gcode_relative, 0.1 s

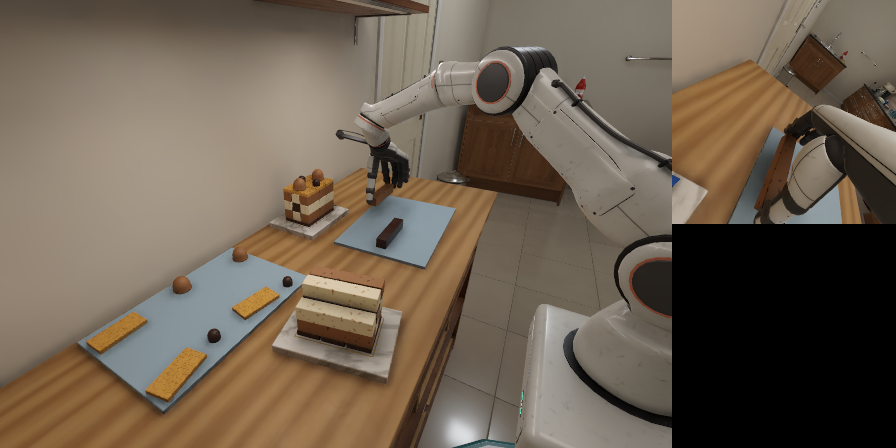R 682 -477 77, 0 -1 -100, 0 -100 1, 136, tips 21 -19 173, 30 149 177, 6 146 178, -17 143 172, -40 143 148. Base. Camera 261 506 509, 46 -75 -47, -85 -52 -1

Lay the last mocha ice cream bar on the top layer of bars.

G91 G1 X-6.2 Y20.8 Z5.4 A0.1 B0.1 C-2.9 S130.6
